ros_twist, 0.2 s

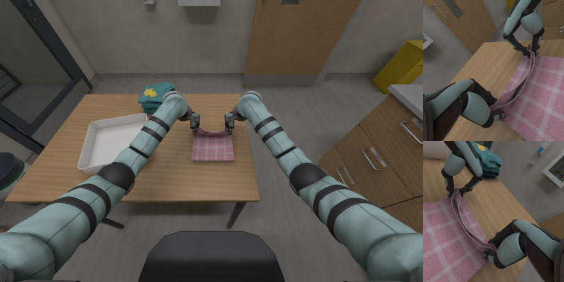R 584 -74 861, -23 7 -97, 93 33 -19, 0, tips 13 28 104, 18 38 104, 3 36 105. L 584 70 861, -22 -6 -97, -92 33 19, 0, tips 14 -26 104, 18 -38 104, 4 -35 104. Base. Head 0 48. Camera 117 0 1401, 60 0 -80, 0 -100 0

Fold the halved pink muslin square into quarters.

right_twist: {linear: {x: 0.027, y: 0.000, z: -0.019}, angular: {x: -0.02, y: 0.06, z: 0.00}}
right_gripper: {position: 0.000}
right_thumb: {thumb_x: 0.000, thumb_y: 0.000, thumb_z: 0.000}
right_index: {index_x: 0.000, index_y: 0.000, index_z: 0.000}
right_middle: {middle_x: 0.000, middle_y: 0.000, middle_z: 0.000}
left_twist: {linear: {x: 0.026, y: 0.001, z: -0.023}, angular: {x: 0.01, y: 0.09, z: -0.04}}
left_gripper: {position: 0.000}
left_thumb: {thumb_x: 0.000, thumb_y: 0.000, thumb_z: 0.000}
left_index: {index_x: 0.000, index_y: 0.000, index_z: 0.000}
left_middle: {middle_x: 0.000, middle_y: 0.000, middle_z: 0.000}
cmd_vel: {linear: {x: 0.000, y: 0.000}, angular: {z: 0.00}}
head: {pan: 0.00, tilt: 0.00}
